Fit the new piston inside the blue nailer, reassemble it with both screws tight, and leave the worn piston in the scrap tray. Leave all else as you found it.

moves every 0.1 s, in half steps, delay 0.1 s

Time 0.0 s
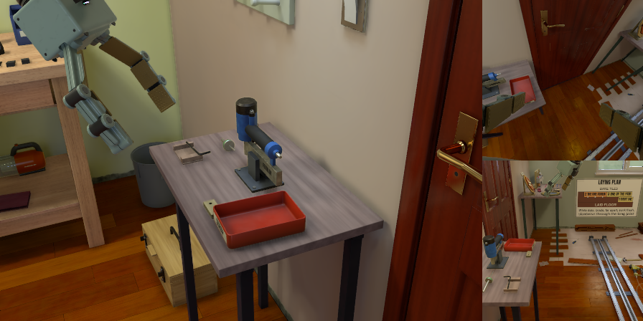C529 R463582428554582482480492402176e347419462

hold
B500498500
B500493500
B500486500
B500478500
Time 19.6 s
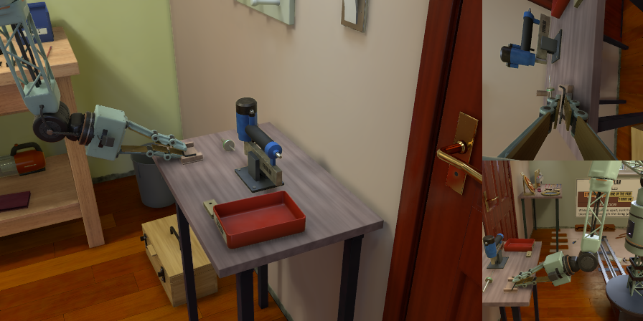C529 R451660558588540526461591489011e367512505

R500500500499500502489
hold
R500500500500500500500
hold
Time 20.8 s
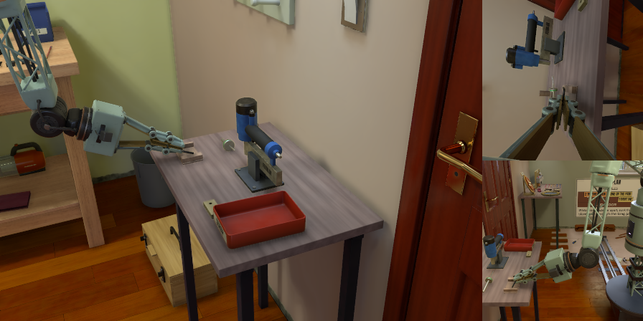C529 R450654558588541526461591489003e366506503

hold
hold
hold
R500498500
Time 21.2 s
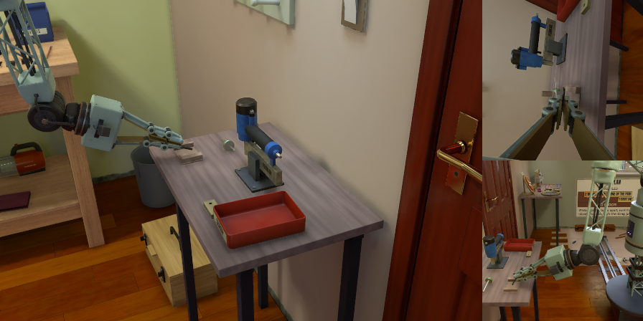C529 R450653558588541525461591489003e365505503

hold
hold
hold
R500498500
hold
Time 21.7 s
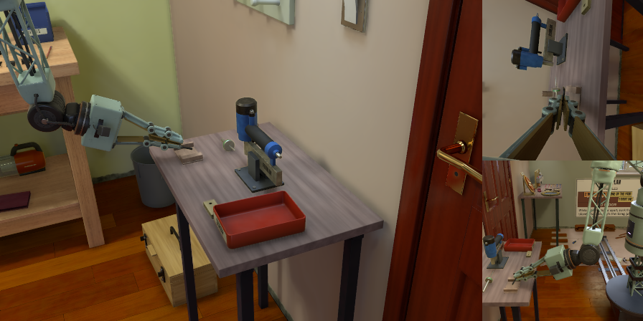C529 R450652557588541526461591489003e366505503

hold
hold
R504494500504500506500
R510484498510500513500
R519468491516502524500
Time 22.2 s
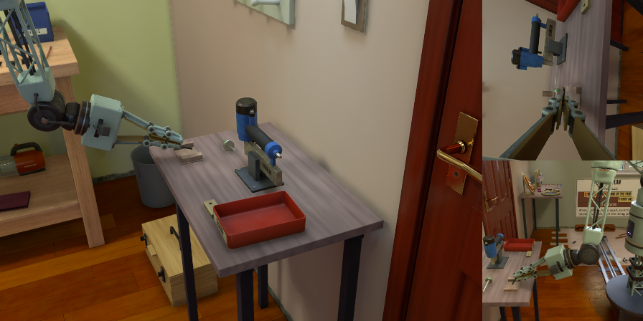C529 R450652558587542526459591491003e367502501

R525458487522502535500
R530450484526504541500
R532446485526506546500
R532446485526508546500
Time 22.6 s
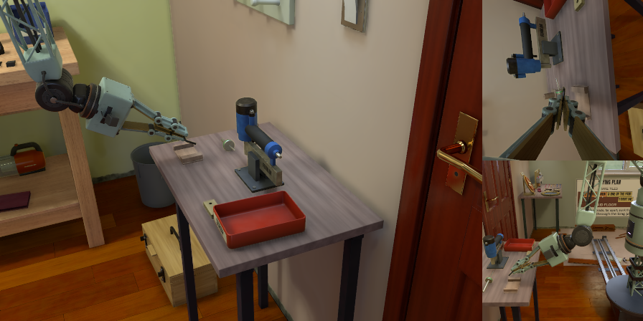C529 R455643555577555532440579507003e377482488

R532448485526510546500
R534452486526512546500
R537458485524512547500
R538462486521514548500
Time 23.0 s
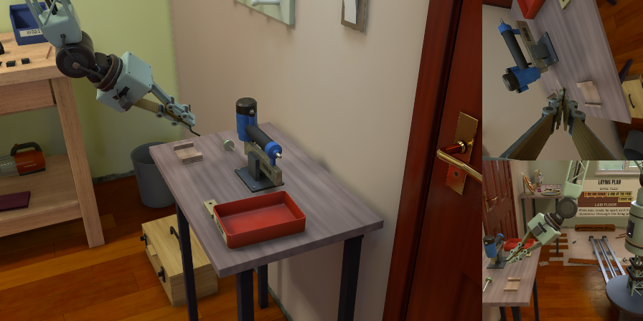C529 R462632552560570538420554527003e387466472

R540462486517516548500
R543462485515518547500
R545458486513520547500
R547456487512520548500
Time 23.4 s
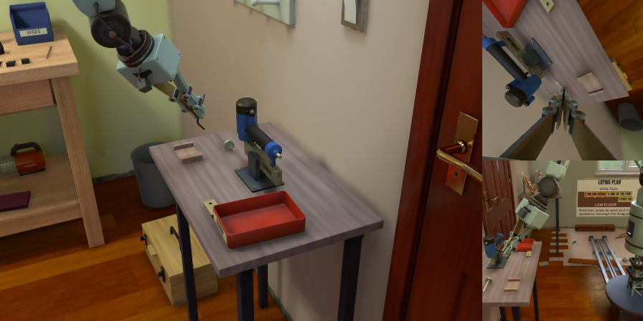C529 R470625549541581541412522543003e398458458

R547456487510518550500
R550452490506520548500
R551454487502520548500
R552452485497522544500
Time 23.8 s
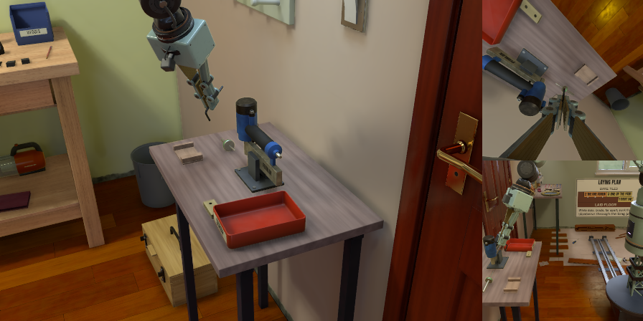C529 R480616546518589541418490557003e409458448

R554454484491524542500
R559456483483528536500
R565464484474528530500
R571480486472528521500
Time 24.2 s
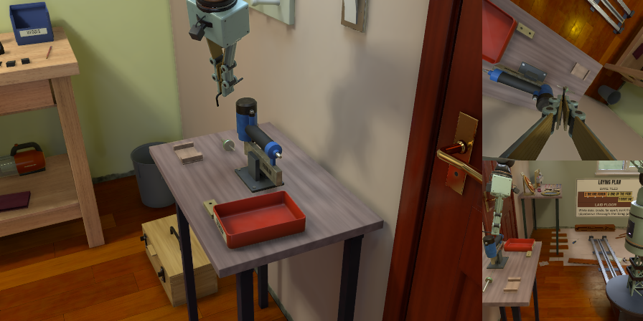C529 R491606542498595531435475572003e420467447

R574492490470528514500
R571500491472526506500
R566506493471524501500
R552510496477520499500
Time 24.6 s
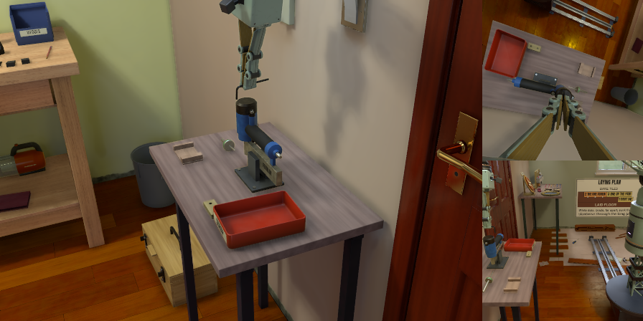C529 R506603539492599512453486587003e430489455

R531512498484514498500
R513510499493508497500
hold
hold
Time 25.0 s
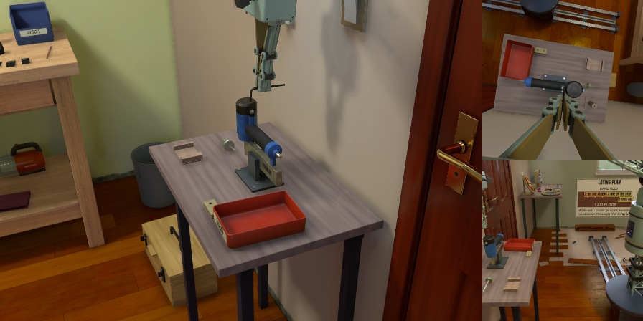C529 R512605539493600503461495592003e432498458

R500500500
hold
hold
hold
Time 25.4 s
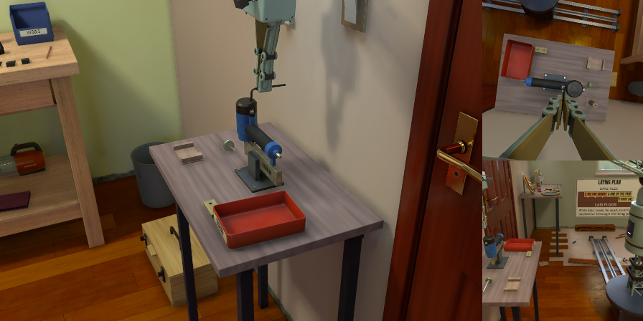C529 R512605539494600503461495592003e432498458

R499504502
hold
hold
hold
R500508500499502497500
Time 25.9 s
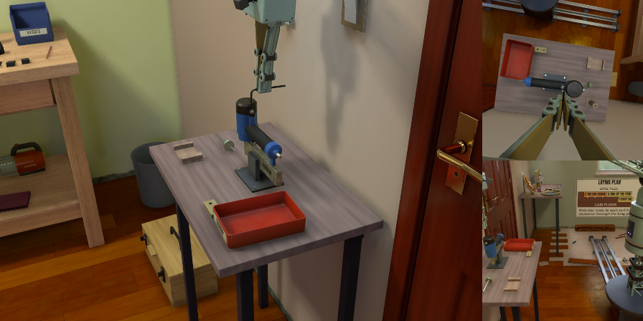C529 R512605539494600503461495592003e432498458

R500520500499504493500
R500526500499506491500
R499526497
R501518498500502496500
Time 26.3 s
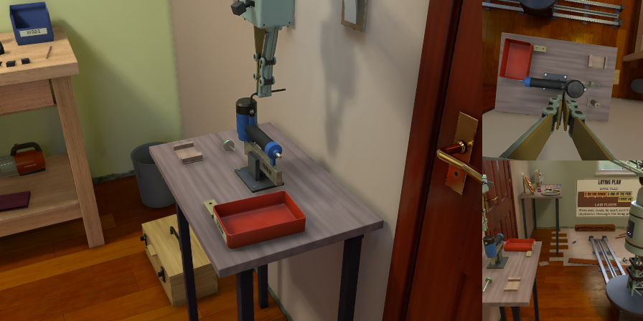C529 R512609539497600502464497593003e430496459

R500512500501500498500
R498506504501492498500
R498504506500482500500
R496504509500468500500
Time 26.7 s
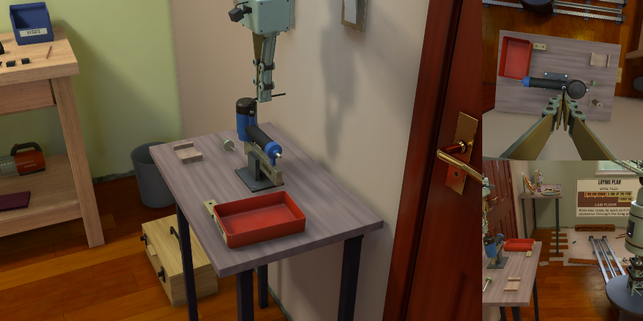C529 R512611539499600502460497592003e430496459

R495504511500458500500
R491502511503448499500
R490502513502440501500
R486502514502432501500
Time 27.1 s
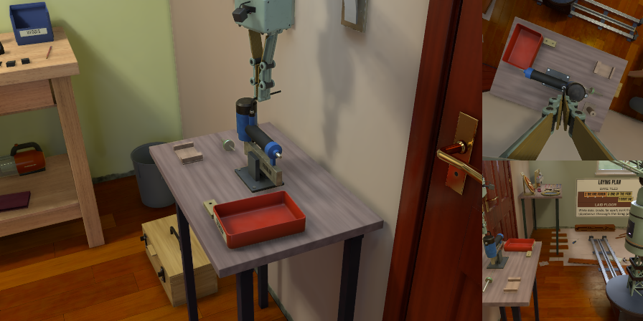C529 R510611541498600501433498574003e429498461

R484504513500428500500
R481502509502426501500
R480502507502424501500
R481502505501424503500
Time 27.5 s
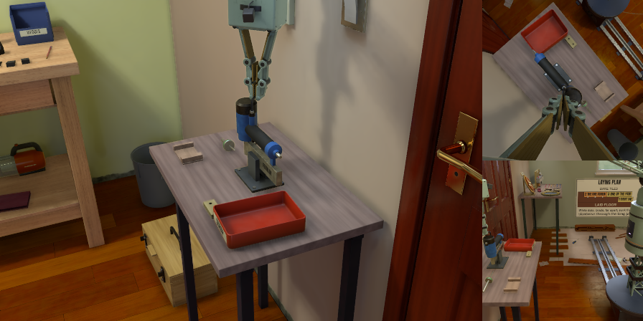C529 R507611544498600500405498530003e427498463

R480504502499428502500
R483502499500438500500
R486502498502448501500
R490502498501462503500
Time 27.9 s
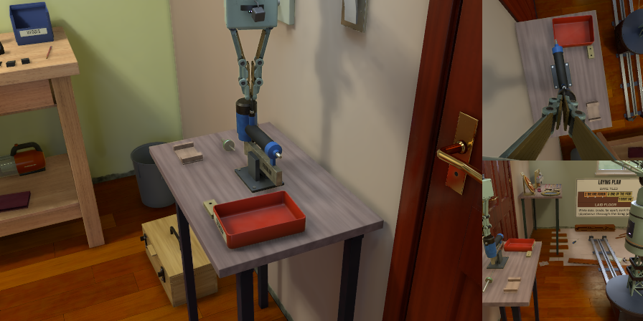C529 R503611544499600499402498481003e425494463

R494502500498474504500
R496502498499486502500
R498502499
hold
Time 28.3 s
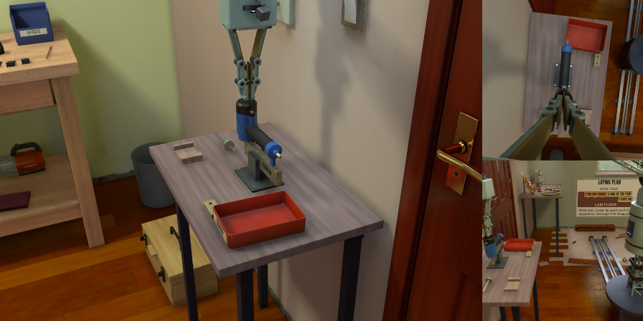C529 R502611544498600498407497464003e425494463

hold
R502504501497506501500
R504502502500512500500
R501492503500512500500
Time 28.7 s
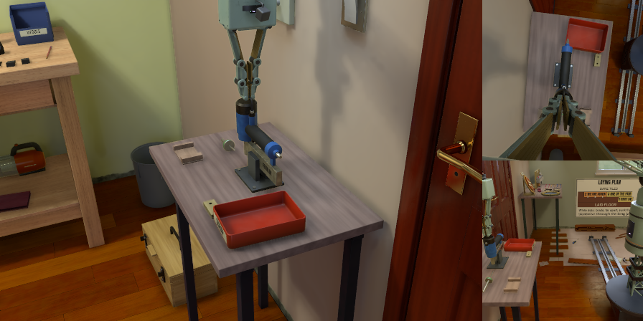C529 R502611544498600498406497467003e425495464

R500482506502510501500
R495468522500520500500
R490466539500532500500
R485480561500542500500
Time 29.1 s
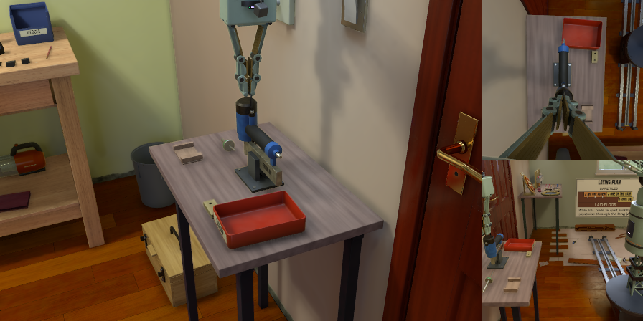C529 R502607546497600499402497479003e424496465

R486496566500546500500
R490506554500540500500
R494506536500528500500
R497502518502516501500
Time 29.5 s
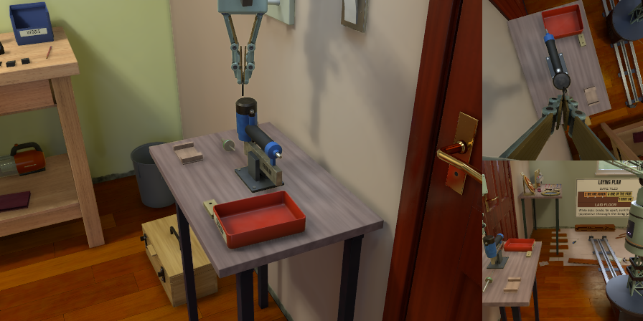C529 R499606558497600499400497508003e423508472

hold
R500500500
hold
hold
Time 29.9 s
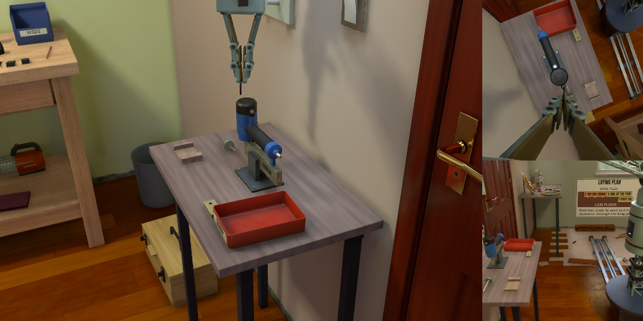C529 R499606560497600500401497512003e423509472

R500508500499502497500
R502516501500504496500
R502524501499504493500
R502524501500504496500
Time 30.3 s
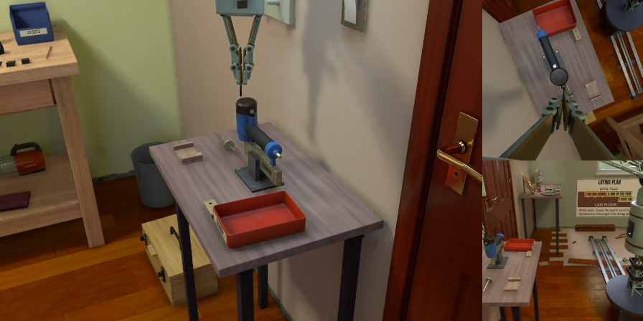C529 R499608560499600499401499514003e422508472

R499518502
R500512500501500498500
R497506501501492498500
R494502500500480500500
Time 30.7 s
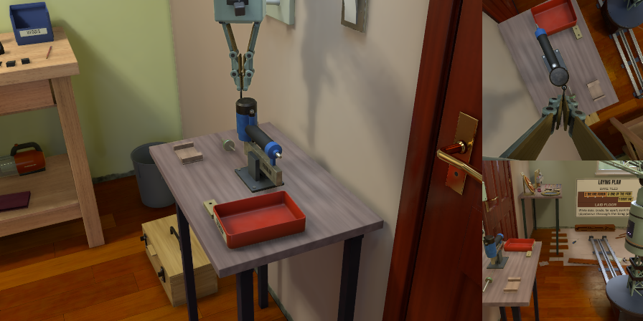C529 R499611560501600499401501515003e422507473

R491502501500468500500
R489502500500458500500
R486502498500448500500
R484502496497440501500
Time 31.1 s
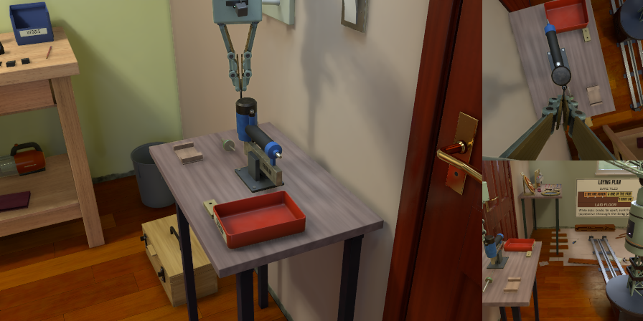C529 R497612560501600500401501489003e420503472

R483502493497434501500
R482502490497428501500
R483500489499426502500
R485500485499426502500
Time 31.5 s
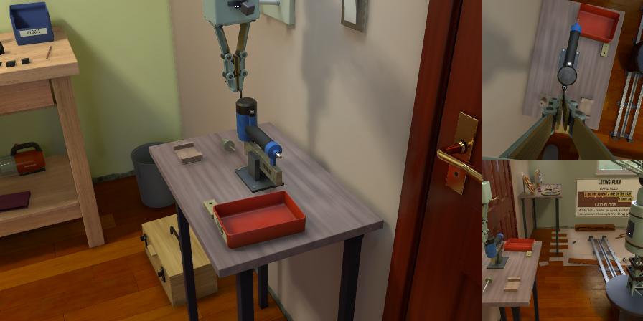C529 R493612559502600500418501443003e418496471

R487500484497424501500
R490502483498426499500
R494500484498436499500
R497500486498448499500
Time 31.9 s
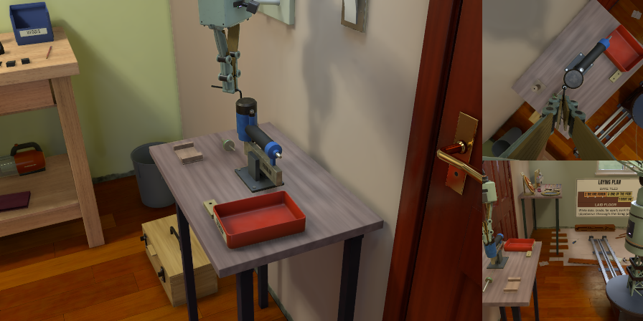C529 R490612555502600501459502409003e416490469

R500500489497462501500
R501500492497474501500
R502500496498486499500
hold
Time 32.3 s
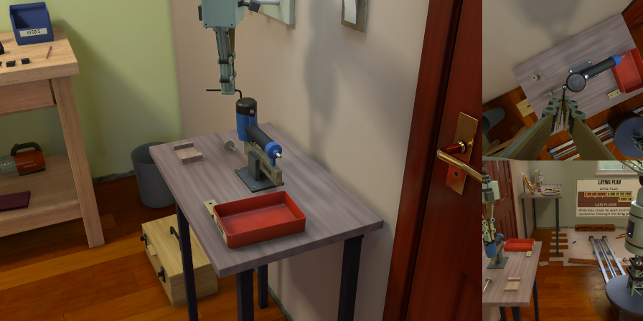C529 R489612553500600501483501401003e416489468

hold
R504500502500506500500
R503500503500512500500
R501492503501510498500
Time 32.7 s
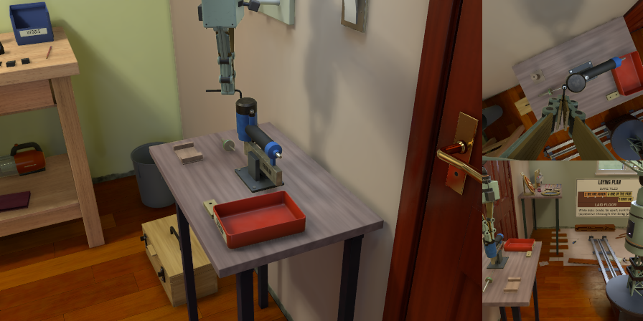C529 R489612553500600500482500402003e416490468

R497484501502506496500
R483472499506510496500
R466470499509516495500
R444482498513524490500
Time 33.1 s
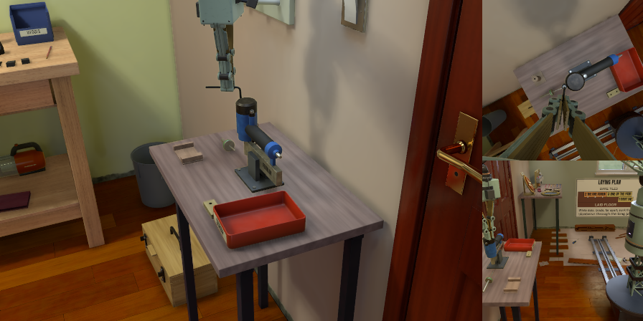C529 R487608553503600503475504403003e412481466

R427498498517530485500
R422520500518536484500
R424532501520538484500
R440548503517536485500
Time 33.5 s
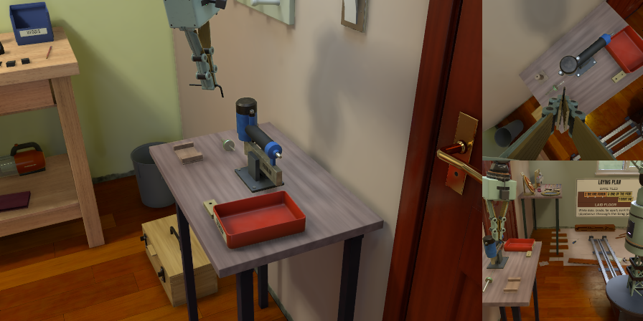C529 R473609554516598514455520413003e398462462

R458556506516532487500
R474558511515528489500
R482556512513526490500
R485548511513522490500
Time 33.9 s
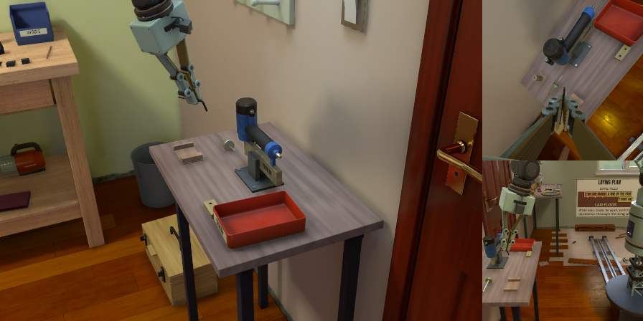C529 R464621555529594520439534429003e392462466

R485544509510520491500
R487540505510518491500
R489534506508516492500
R489536506508514492500
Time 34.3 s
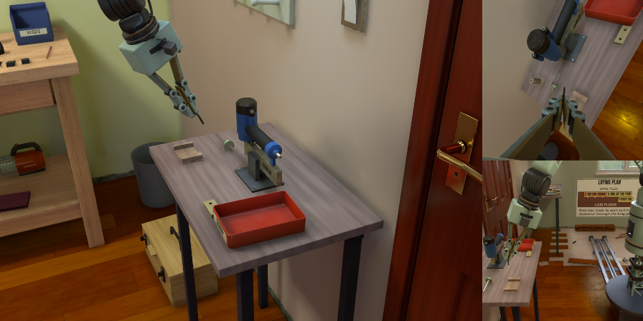C529 R461630557538590523432543441003e389466471

R491534507508514492500
R491534507509516493500
R491534507509516493500
R488538508510518491500
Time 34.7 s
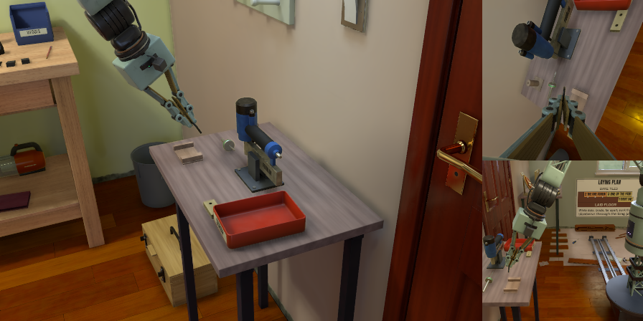C529 R459637558544587523429550451003e387471476

R488544508510518491500
R491546507508518490500
R491548505508518490500
R493544501508514492500
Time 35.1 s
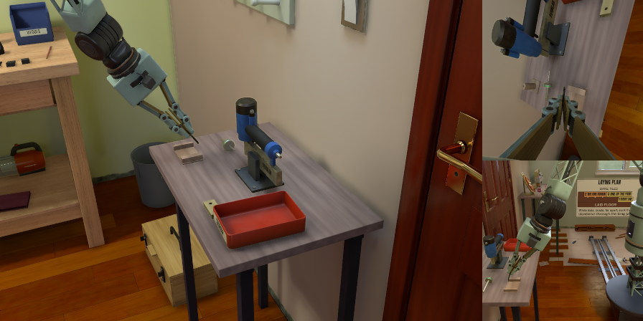C529 R457647560552582523426557463003e384480484

R490538498506508496500
R489530495
R487526495
R490528494
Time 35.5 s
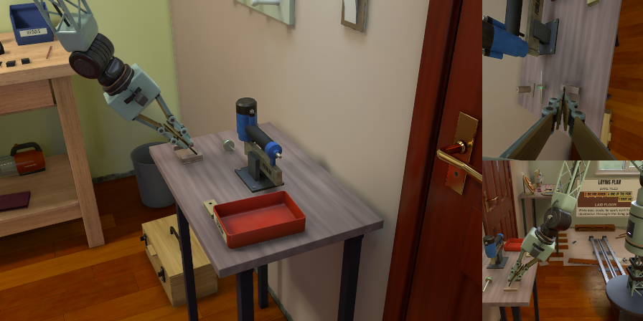C529 R455654559556580523427561469003e382484487

R492532494499502502500
R497526497
R501516498502500501510
R501508498499500502505
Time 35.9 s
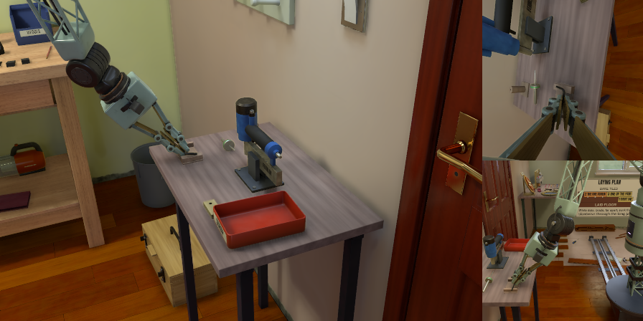C529 R453659559556580522426561470003e382488489

hold
hold
R500502500500500500500
hold
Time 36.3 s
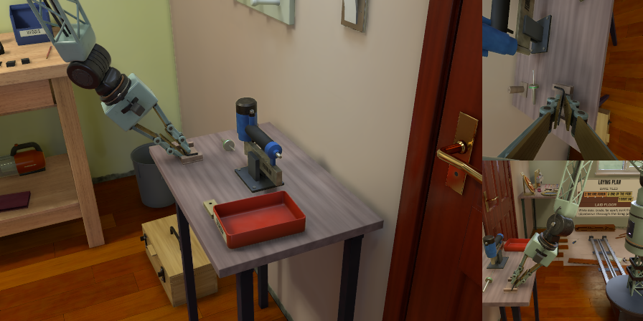C529 R453659559556580522426560470011e382488489

hold
R497494497
R492484494498498499500
R490468487494496493500
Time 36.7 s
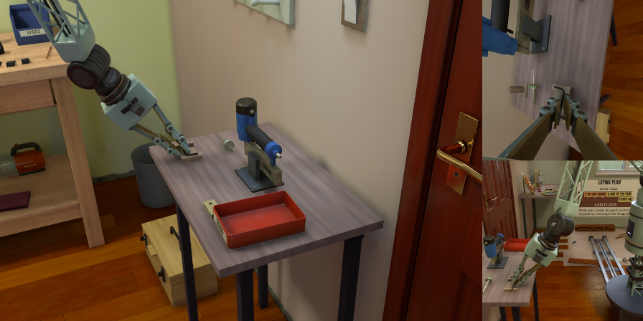C529 R453659558556580522426560470011e382486488

R494454482490492487500
R505444478481486479500
R516442472473482471540
R527442472470480468540
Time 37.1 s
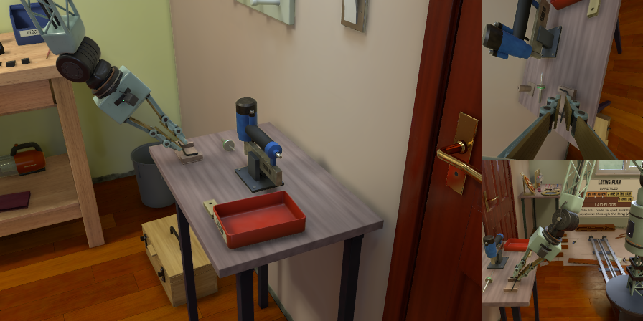C529 R453649554563575520436564458011e377480487

R532440470469480465540
R538442470467480465540
R539444473468478463540
R542444472470478464540
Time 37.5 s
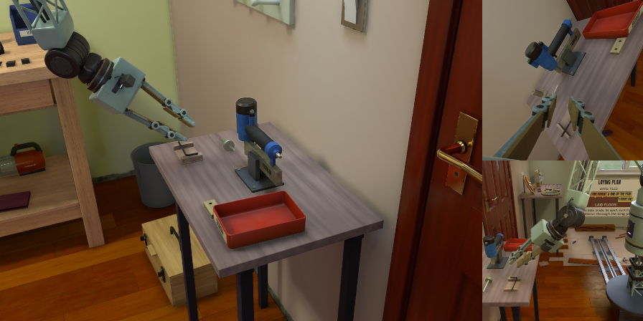C529 R459636548576563516460564435047e375477486

R540444471470478464529
R541444474470480464500
R543444475470480462500
R546448478470480462500
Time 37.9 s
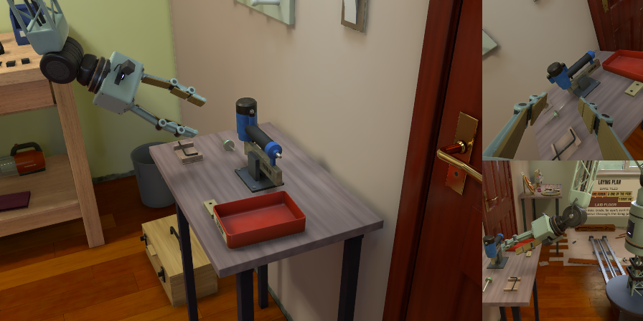C529 R468625543586547518487554417083e377476484

R551454482469478461500
R558464490468478463500
R564472496470478462500
R569480501472478462500
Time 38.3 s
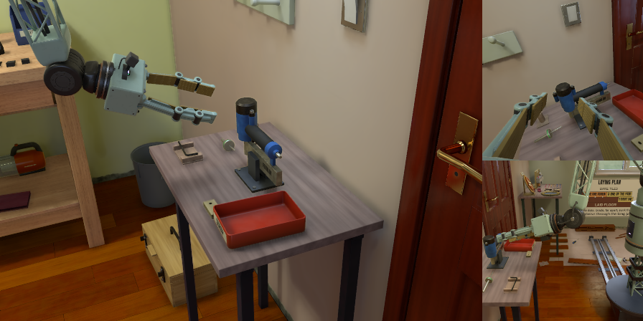C529 R479615539592530524513534407083e385480483

R569488507472478464500
R565498510474480468500
R556508512479482472500
R540514512485484479500
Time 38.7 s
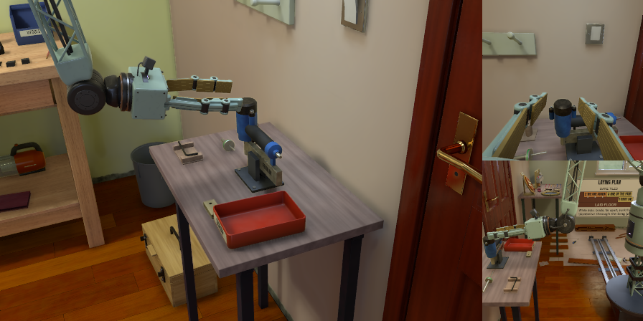C529 R492614541593515533532509406083e397490482

R527512509491490485500
R511506505495494491500
hold
R501500498
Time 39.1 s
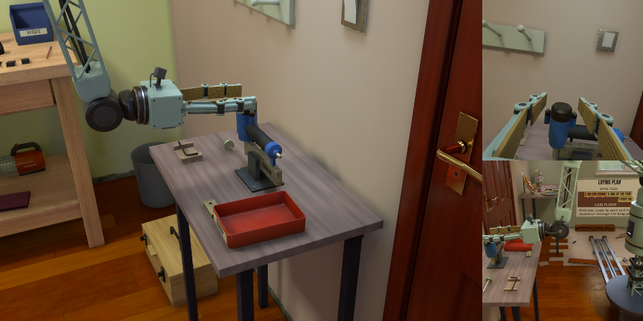C529 R497615542592509538538500408083e401495482

hold
hold
hold
R500498500
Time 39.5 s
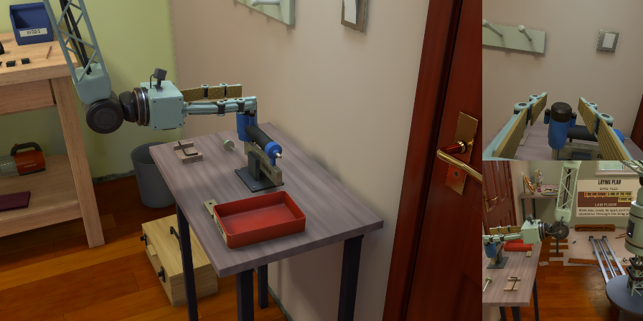C529 R497616542592509538538500408083e401495482

hold
hold
hold
R500506500
R500514500
